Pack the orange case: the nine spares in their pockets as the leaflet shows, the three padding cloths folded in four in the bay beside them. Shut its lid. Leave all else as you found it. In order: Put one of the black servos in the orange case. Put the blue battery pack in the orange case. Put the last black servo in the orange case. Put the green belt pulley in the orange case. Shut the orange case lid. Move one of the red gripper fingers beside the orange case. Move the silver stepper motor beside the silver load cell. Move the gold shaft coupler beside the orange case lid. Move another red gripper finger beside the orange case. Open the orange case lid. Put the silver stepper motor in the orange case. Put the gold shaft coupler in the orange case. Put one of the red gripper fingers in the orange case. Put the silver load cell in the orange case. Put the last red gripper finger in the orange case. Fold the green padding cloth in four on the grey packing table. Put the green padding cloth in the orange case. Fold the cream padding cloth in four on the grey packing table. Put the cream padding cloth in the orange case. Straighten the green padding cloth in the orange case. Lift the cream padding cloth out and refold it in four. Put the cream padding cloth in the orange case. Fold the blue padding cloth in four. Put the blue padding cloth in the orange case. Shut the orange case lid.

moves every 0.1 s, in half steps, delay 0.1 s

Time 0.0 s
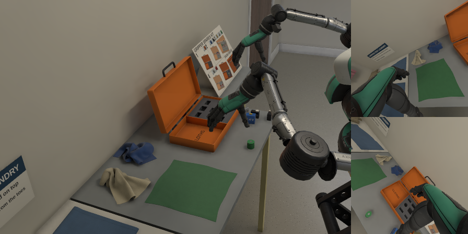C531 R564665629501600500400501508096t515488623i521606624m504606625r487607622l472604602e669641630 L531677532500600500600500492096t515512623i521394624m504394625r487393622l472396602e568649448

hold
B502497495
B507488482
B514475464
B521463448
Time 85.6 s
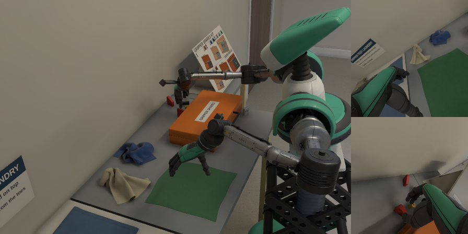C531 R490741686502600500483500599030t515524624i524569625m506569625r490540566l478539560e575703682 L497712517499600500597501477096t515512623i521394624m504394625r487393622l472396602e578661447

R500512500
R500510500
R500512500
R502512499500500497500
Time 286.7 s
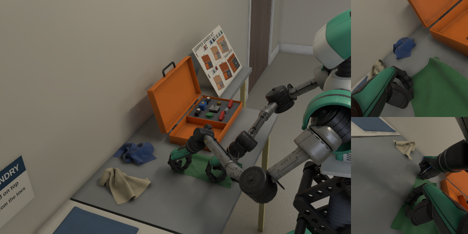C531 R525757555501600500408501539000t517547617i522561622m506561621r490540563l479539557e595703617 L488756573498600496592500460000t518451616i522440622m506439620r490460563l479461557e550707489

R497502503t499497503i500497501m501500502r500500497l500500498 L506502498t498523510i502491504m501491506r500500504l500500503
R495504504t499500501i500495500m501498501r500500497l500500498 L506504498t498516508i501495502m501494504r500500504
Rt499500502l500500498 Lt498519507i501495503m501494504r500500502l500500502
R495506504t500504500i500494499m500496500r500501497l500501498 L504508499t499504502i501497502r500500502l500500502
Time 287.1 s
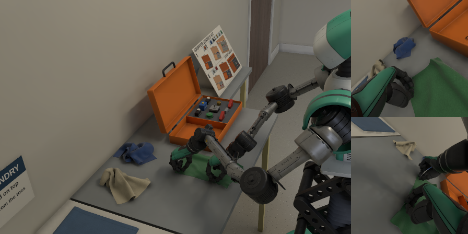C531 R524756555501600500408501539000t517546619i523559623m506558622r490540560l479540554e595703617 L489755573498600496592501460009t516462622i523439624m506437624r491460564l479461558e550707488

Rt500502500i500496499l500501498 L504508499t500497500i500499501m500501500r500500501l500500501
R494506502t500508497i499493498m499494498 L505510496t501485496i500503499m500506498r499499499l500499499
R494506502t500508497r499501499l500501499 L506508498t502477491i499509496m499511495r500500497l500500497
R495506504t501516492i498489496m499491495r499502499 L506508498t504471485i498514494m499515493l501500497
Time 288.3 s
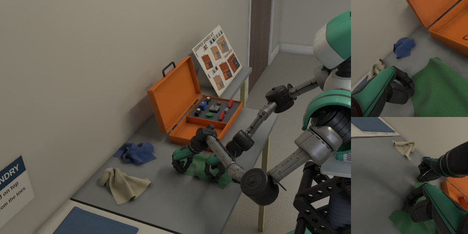C531 R522756556501600500408501539000t516547620i523556625m506554623r490543556l478542551e595702616 L490755572497600496592501460000t515457624i523443625m506445625r490460566l479461559e551707487

Rt504526485 Lt500496500i500504500m500505500
Lt500496500i500505500m500505500
Rm504488493 Li500506500m500506500
Lm500505499
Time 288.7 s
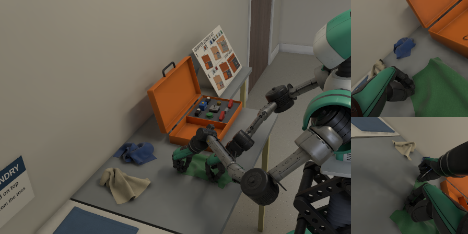C531 R523756556501600500408501539000t516547620i523556625m501552623r490543556l478542551e595702616 L490755572497600496592501460000t515456625i524447625m507449626r490460566l479461560e551707487

Li500506499
Lt502480493i498508497m499508495r500500499l500499499
Lt503465484i495514493m498515491r500500497l500500497
Lt505456476i494518491m497520487
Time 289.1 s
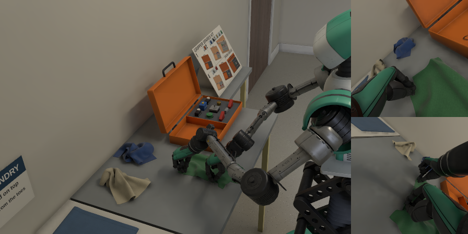C531 R523756556501600500408501539000t516547620i523556625m501552623r490543556l478542551e595702616 L490755572497600496592501460000t516458626i524451625m507451626r490460566l479461559e551707487

Lm497519488l501500498
Lt505466483i500514493m499512491
Lt502490495i500503497m500499497r500500502l500500501
Lt500508500i502493501m501490501l500500502
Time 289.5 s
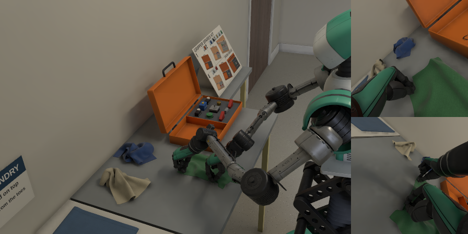C531 R523756556501600500408501539000t516547620i523556625m501552623r490543556l478542551e595702616 L490755572497600496592501460000t515454625i521449626m506454625r491460563l479461557e551707487

Lt501508499i506495500m501490501
Lt500508500i503494500r499500502l500500502
hold
Li502495500r500500501
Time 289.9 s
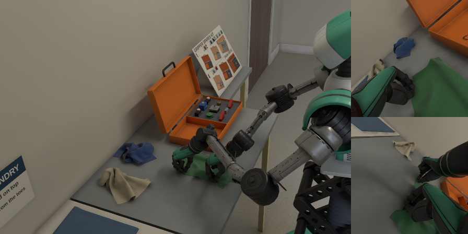C531 R523756556501600500408501539000t516547620i523556625m501552623r490543556l478542551e595702616 L490755572497600496592501460002t515461624i523445625m506444625r490460565l479461559e551707487

Lt500504500i502494500m500497500
L498504501t500507500i501493500m500496500
L498506501t500508501i501493501
Li500494501
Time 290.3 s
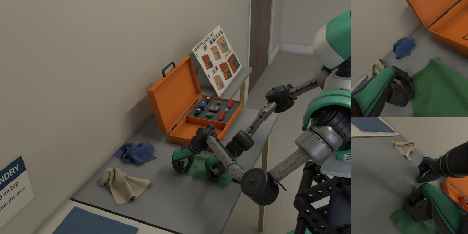C531 R523756556501600500408501539000t516547620i523556625m501552623r490543556l478542551e595702616 L490755572497600496592501460006t515463623i525441624m506442625r490460566l479461560e551707487

Lt500510502i500492502m500495501
Lt500511502i500492502m500495501
L500508500t499512501i500492501
Lt499515501i500490501m500494500
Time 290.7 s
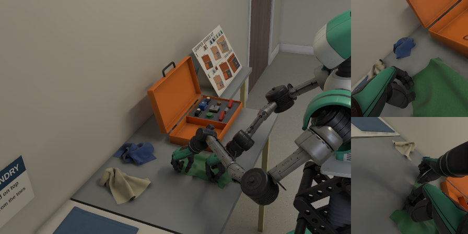C531 R523756556501600500408501539000t516547620i523556625m501552623r490543556l478542551e595702616 L490755573497600496592501460014t515466624i524437625m506438625r490460566l479461560e551707487

Lt499515501
Lt499514501m500495500
Lt499516501i500490502m500495501
L501506497t499515501i500490502m500498501
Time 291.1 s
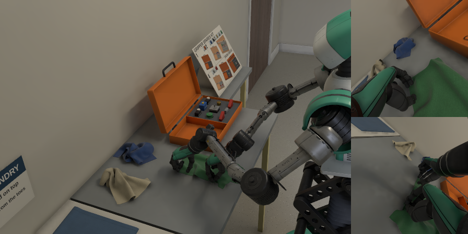C531 R523756556501600500408501539000t516547620i523556625m501552623r490543556l478542551e595702616 L490755573497600497592501460025t515472623i523433625m506432625r490460566l479461560e550707487

L499506498t499516501i500489501m500496500
Lt500510500i500493500
L498508501t501508500i500492500m500496500
Lt501505500i500494500m500496500
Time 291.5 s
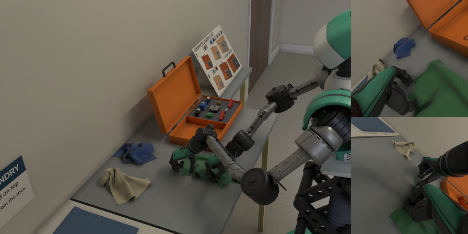C531 R523756556501600500408501539000t516547620i523556625m501552623r490543556l478542551e595702616 L490755573497600497592501460047t514487624i523424626m506428625r490460566l479461560e550707487

Lt501502500i500496500m500501500
L499506498503500501500t501488500i500505500m500505499r500500499l500500499
L499506498506500504500t502476497i500512498m500511497r500500497l500500498
L501508497506500506500t503463492i499519496m499514495l501500497
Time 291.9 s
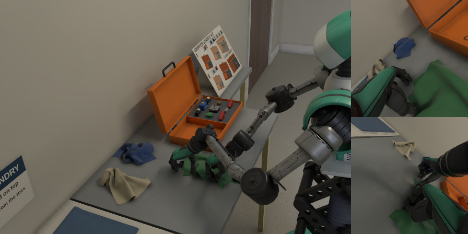C531 R523756556501600500408501539000t516547620i523556625m501552623r490543556l478542551e595702616 L490755573497600497592501460051t514490624i523421626m506428625r490460566l479461560e551707487

L499508498t503468491i499516496m499513495r500500497
Lt500512503i501493502m500489503r500500502l500500502
Lt499524506i501487503r500500502l500500502
L500502500i501484503
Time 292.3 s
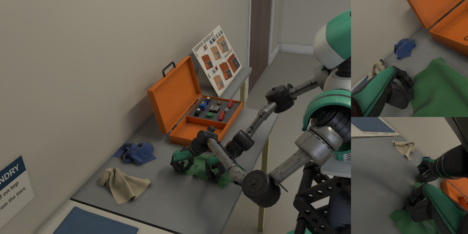C531 R523756556501600500408501539000t516547620i523556625m501552623r490543556l478542551e595702616 L489756573495600500591505460005t516458618i522438623m506440621r490460563l479461557e552708486

L502510499t499516502i500494500r500500501l500500501
Lt500512502i500499500
Lt500512502
Lt501512501i500501500
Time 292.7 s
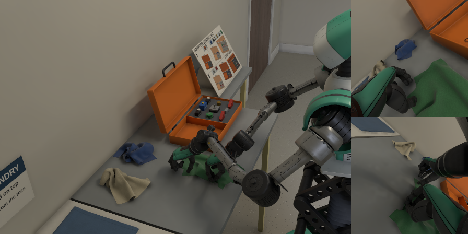C531 R523756556501600500408501539000t516547620i523556625m501552623r490543556l478542551e595702616 L489755573494600500591505460038t514477623i523424625m506425626r490460566l479461559e551708486

Lt501511501
Li500501500
Lt502509501
hold
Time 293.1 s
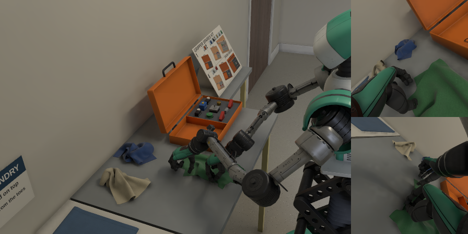C531 R523756556501600500408501539000t516547620i523556625m501552623r490543556l478542551e595702616 L489755573494600500591505460043t514482624i523424625m506425626r490460566l479461560e551708486

Lt502507501
L497512499
L494510502t503506501
L491508503t503505500
L489506506t503503500
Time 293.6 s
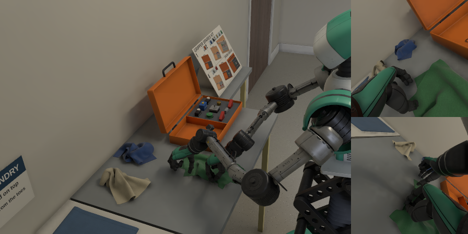C531 R523756556501600500408501539000t516547620i523556625m501552623r490543556l478542551e595702616 L488755573495600500591505460046t514486625i523425625m506425626r490460566l479461560e551708487

L487506506t503500500
L487504506t502497500
L487504506t502495500
L487504506t501493500
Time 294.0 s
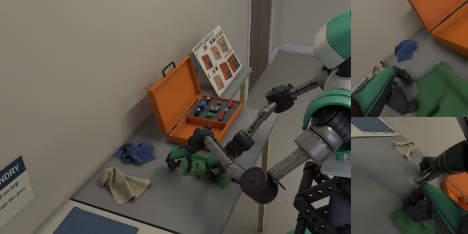C531 R523756556501600500408501539000t516547620i523556625m501552623r490543556l478542551e595702616 L486755574495600499591504460049t516489625i523425625m506425626r490460566l479461560e550707489

L487504506t501493500
L487504506t501493500
L486504507t501494500
L487504506t500495499
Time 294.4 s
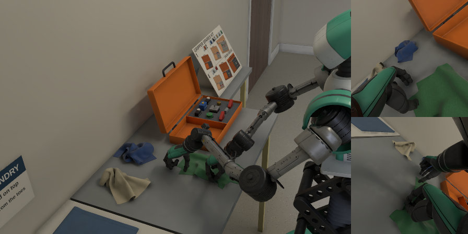C531 R523756556501600500408501539000t516547620i523556625m501552623r490543556l478542551e595702616 L484755576495600499591504460043t516483625i523425625m506425626r490460566l479461560e550707491

L491504505t500496499
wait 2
Lt499500500
hold
L500500500t499506501i500495500m500495500
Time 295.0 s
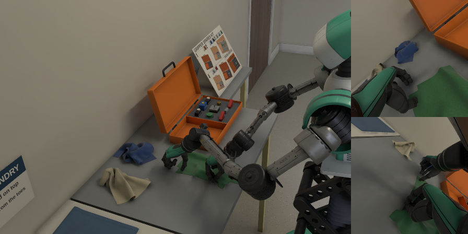C531 R523756556501600500408501539000t516547620i523556625m501552623r490543556l478542551e595702616 L482755577495600500591505460039t516479624i523425625m506425626r490460566l479461560e549707492

L501496497499498498500t499508501
L503492497501498496500t499509501m500495500
L507486496502498493500t500507500
L513484494502498493500t500502500
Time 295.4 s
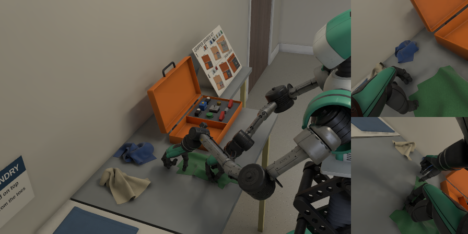C531 R523756556501600500408501539000t516547620i523556625m501552623r490543556l478542551e595702616 L483754576497600500592503461052t515487625i523420625m506420626r490460566l479461560e549707492

L523486488500498494500t500499500
L531492485
L536498481
L536502481
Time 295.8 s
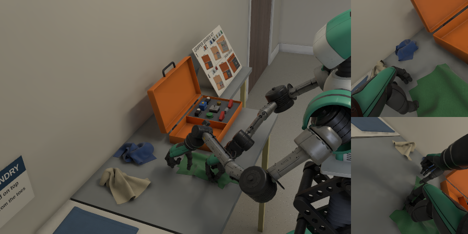C531 R523756556501600500408501539000t516547620i523556625m501552623r490543556l478542551e595702616 L488751574500600500592500462052t515487625i523420625m506419626r490460566l479461560e550707489

L531504485
L518506492
L509510497
L504514499
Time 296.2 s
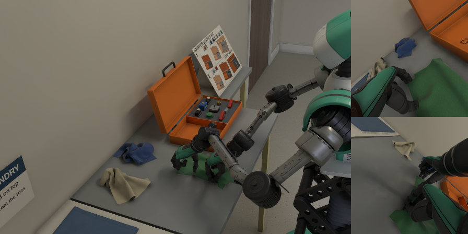C531 R523756556501600500408501539000t516547620i523556625m501552623r490543556l478542551e595702616 L493752571500600500592500462052t515487625i523420625m506419626r490460566l479461560e552708484

L500514500
L500512500
L500508500
hold
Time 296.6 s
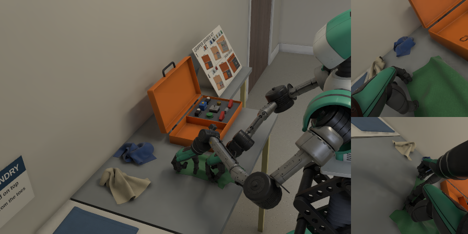C531 R523756556501600500408501539000t516547620i523556625m501552623r490543556l478542551e595702616 L493755571500600500592500462052t515487625i523420625m506419626r490460566l479461560e552708484

L500504500
Lt500500499
hold
Li500499500
hold
L500504500
L500506500i501499500
L500508500
hold
Lt500500501
hold
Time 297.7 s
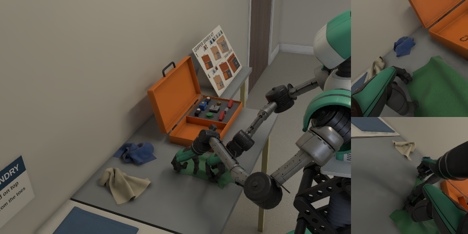C531 R523756556501600500408501539000t516547620i523556625m501552623r490543556l478542551e595702616 L493755571499600500592501462053t515487624i524420625m506420625r490460566l479461560e552709484

L500510500
hold
L501510497t501499500
Li499500500
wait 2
Li500500501
hold
Lt501498500i500502500m500502500
Lt501493499i500503499m500503499l500500499
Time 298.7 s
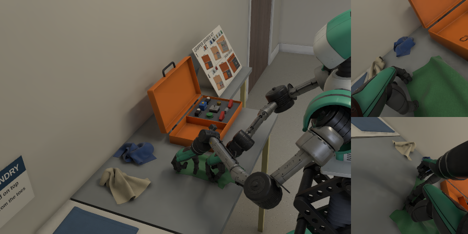C531 R523756556501600500408501539000t516547620i523556625m501552623r490543556l478542551e595702616 L493755571499600500592501462052t515487625i524419626m506420625r490460566l479461560e552709484

L502508499t501485498i500507499m500507499r500500498l501499498
Lt502478496i499510499m500510498r500500497l501500497
L500508500t501480496i499511499m500510498l501499497
L501508497t501490498m500507499r500500497
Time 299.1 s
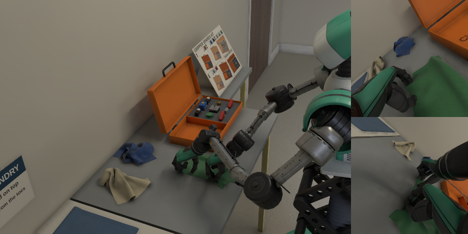C531 R523756556501600500408501539000t516547620i523556625m501552623r490543556l478542551e595702616 L494755571500600500592501462029t516471622i523427625m506428624r491460564l479461557e553709484

Lt500499501r500500497l500500498
L501508497t499518504i501492502m500492503r499499503l500501503
Li501490501m500491502l500501503
R500500500 L500500500500500500500t499515502i502488502
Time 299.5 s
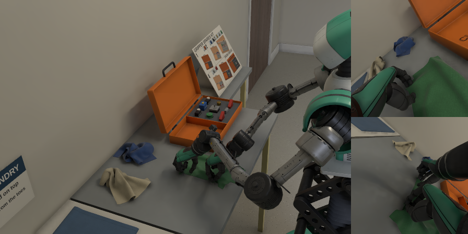C531 R523756556501600500408501539000t516547620i523556625m501552623r490543556l478542551e595702616 L493755571499600501592501462027t516471623i523430625m506429625r490460563l479461557e553709484

Lt499511501i501491501r500500502l500500501
Lt499509500m500498500l500500501
Lt500507500m500499500
Lt500506500i501498500m500500501
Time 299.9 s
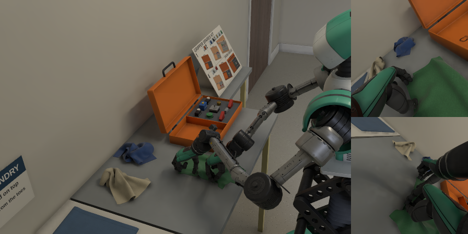C531 R523756556501600500408501539000t516547620i523556625m501552623r490543556l478542551e595702616 L493755571499600501592501462046t515483624i524421626m506423625r490460566l479461559e553709484

Lm500501500
Lt500502501i501500500
L500504500t500500501
L500506500500500500500t500499500i500501500
L500508500501500502500t500498500i499501500
hold
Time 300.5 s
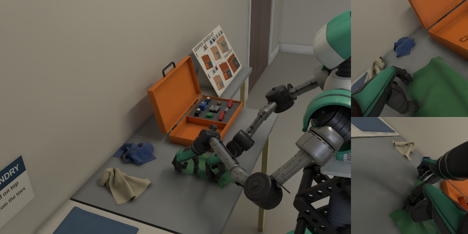C531 R523756556501600500408501539000t516547620i523556625m501552622r490543556l478542551e595702616 L493755571499600501592501462049t515487625i525422626m506424625r490460566l479461560e553709484

Lt500496500i499502499
L499510498t501496500
Lt501495500i500501500
hold
L499508498t501494499
Lt501494500
Lt501494500
L500508500
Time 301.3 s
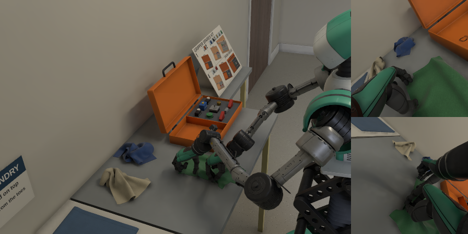C531 R523756556501600500408501539000t516547620i523556625m501552622r490543556l478542551e595702616 L494755571499600501592501462044t515483624i524424626m506424625r490460566l479461560e553709484

hold
L500510500
hold
hold
hold
Li500501500
L499508498t501498500
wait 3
Lt501499499
L498510501
hold
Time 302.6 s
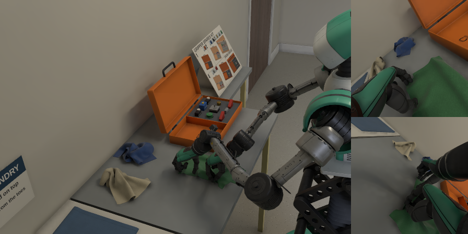C531 R523756556501600500408501539000t516547620i523556625m501552622r490543556l478542551e595702616 L494755571499600501592502462042t515481624i524424626m506424625r490460566l479461560e553709483

L500508500t501500500
Lt501500501
Li500499499
hold
L500510500t501501501
Li500499501
Li500500501
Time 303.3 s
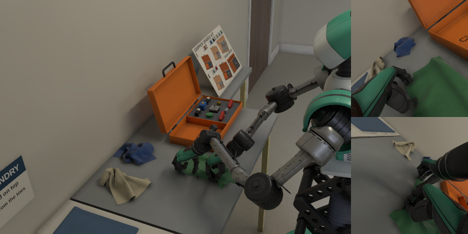C531 R523756556501600500408501539000t516547620i523556625m501552622r490543556l478542551e595702616 L494755571498600501592502462042t515481624i524424624m506424625r490460566l479461560e553709484

hold
L499508498t501502500
hold
hold
L502510499
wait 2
Lt501502501
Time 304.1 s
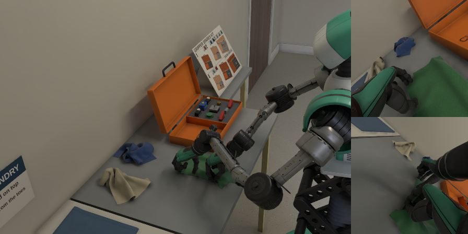C531 R523756556501600500408501539000t516547620i523556625m501552622r490543556l478542551e595702616 L493755571499600501592502462042t515481624i524424625m506424625r490460566l479461560e553709484

hold
Lt500503501
hold
hold
L502508499
Lt501504500
hold
L501510497
hold
Lt500504501
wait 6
Lt499505500
hold
L502508499
hold
L502510499
hold
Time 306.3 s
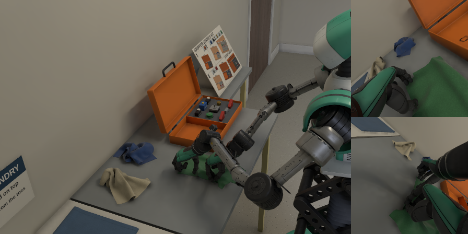C531 R523756556501600500408501539000t516547620i523556625m501552622r490543556l478542551e595702616 L494755571499600501592502462044t515483625i524424625m506424625r490460566l479461560e553709484

hold
hold
hold
Lt500503501
hold
Lt501502501
hold
L501508497t501502500
hold
hold
L502510499
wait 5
L500508500
hold
hold
Lt501501500
L502510499
hold
hold
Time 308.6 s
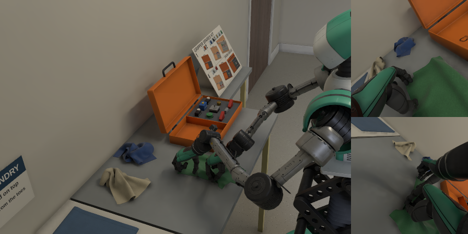C531 R523756556501600500408501539000t516547620i523556625m502552622r490543556l478542551e595702616 L494755571499600501592502462044t515483624i524424625m506424625r490460566l479461560e553709484

hold
hold
hold
hold
hold
Lt501500501
hold
L502508499
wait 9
Lt502501500
hold
hold
hold
hold
hold
hold
hold
hold
Lt502502500
hold
hold
hold
L502510499
hold
hold
hold
L500508500
hold
hold
L502510499
Lt501501501
hold
hold
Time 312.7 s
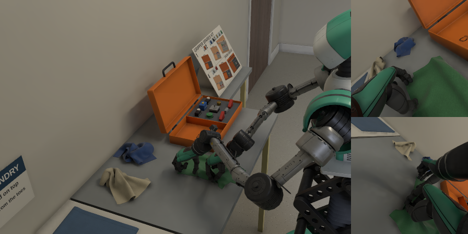C531 R523756556501600500408501539000t516547620i523556625m502552622r490543556l478542551e595702616 L494755571499600501592502462043t515482624i524424625m506424625r490460566l479461560e553709483

L500508500
hold
hold
L502510499
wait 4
L502508499
hold
hold
hold
L500510500
hold
hold
L502508499
Lt501501500
hold
hold
L500510500
hold
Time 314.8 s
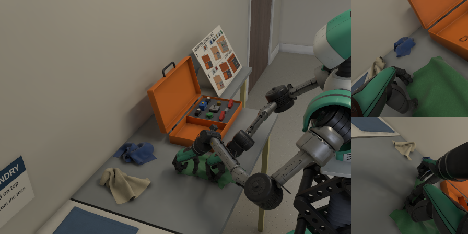C531 R523756556501600500408501539000t516547620i523556625m502552622r490543556l478542551e595702616 L494755571499600501592502462044t515483624i524424625m506424625r490460566l479461560e553709483

hold
hold
L502508499
hold
Lt502501500
hold
L500510500
hold
hold
L502508499
hold
hold
L502510499
hold
hold
Lt501501501
hold
L502508499
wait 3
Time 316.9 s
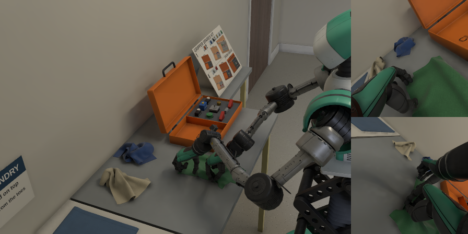C531 R523756556501600500408501539000t516547620i523556625m502552622r490543556l478542551e595702616 L494755571499600501592502462043t515482625i524424625m506424625r490460566l479461560e553709483

hold
hold
L500510500t501502501
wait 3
L502510499t501502500
L502508499
hold
hold
L501510497
hold
Lt501503500
L500508500
hold
L502510499
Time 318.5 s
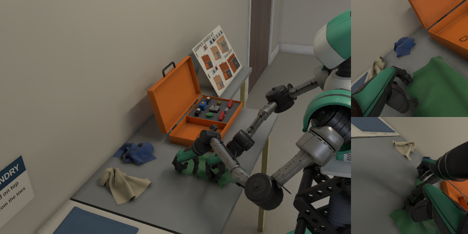C531 R523756556501600500408501539000t516547620i523556625m501552622r490543556l478542551e595702616 L494755571499600501592502462043t515482624i524424625m506424625r490460566l479461560e553709483

L502510499
hold
hold
L502508499
hold
hold
L502510499
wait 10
L502508499
hold
L502510499
hold
hold
Lt500503501
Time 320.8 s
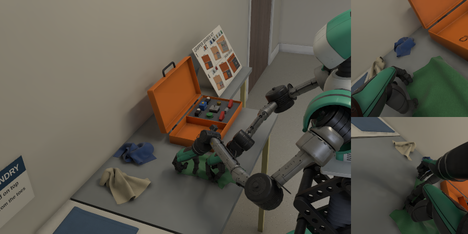C531 R523756556501600500408501539000t516547620i523556625m501552622r490543556l478542551e595702616 L494755571499600501592502462043t515482625i524424625m506424625r490460566l479461560e553709483

hold
hold
hold
hold
hold
L502508499
hold
L502510499
hold
Lt501503500
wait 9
Lt501504500
hold
hold
hold
hold
hold
hold
L501510497
Lt501503501
hold
L502510499
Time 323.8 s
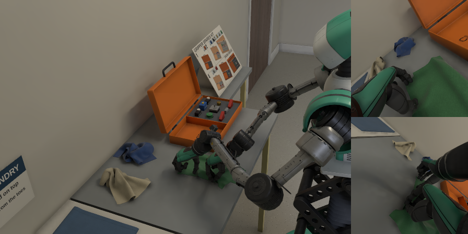C531 R523756556501600500408501539000t516547620i523556625m501552622r490543556l478542551e595702616 L494755571498600501592502462043t515482624i524424625m506424625r490460566l479461560e553709483

hold
hold
hold
L502510499
hold
hold
L502508499
hold
L502510499
hold
hold
hold
Lt501503500
hold
hold
L502508499
hold
L502510499t500502501
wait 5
L501510497
hold
hold
L502508499
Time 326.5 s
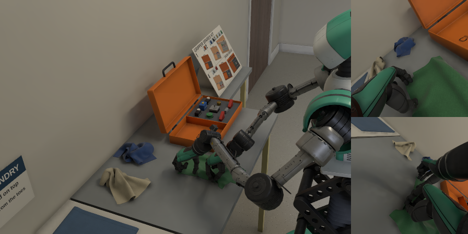C531 R523756556501600500408501539000t516547620i523556625m501552622r490543556l478542551e595702616 L494755571499600501592502462043t515482624i524424625m506424625r490460566l479461560e553709483

Lt501503500
L502510499
hold
hold
hold
hold
hold
hold
hold
hold
hold
hold
hold
hold
hold
hold
hold
Lt501504501
hold
hold
hold
hold
hold
hold
hold
hold
hold
hold
hold
hold
hold
hold
hold
hold
Lt500504500
hold
hold
hold
hold
hold
hold
hold
hold
hold
Lt501504501
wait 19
Lt500505500
hold
hold
hold
hold
Lt501503501
hold
hold
hold
hold
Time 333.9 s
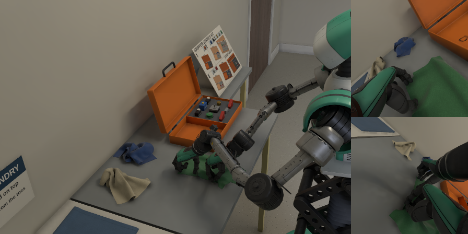C531 R523756556501600500408501539000t516547620i523556625m501552622r490543556l478542551e595702616 L494755571499600501592502462044t515483625i524424625m506424625r490460566l479461560e553709483

Lt501503500
hold
hold
Lt501502501
hold
hold
hold
hold
Lt501502500
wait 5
L502508499
hold
hold
L501510497
hold
hold
hold
Lt500502500
hold
L502508499
hold
L502510499
hold
hold
hold
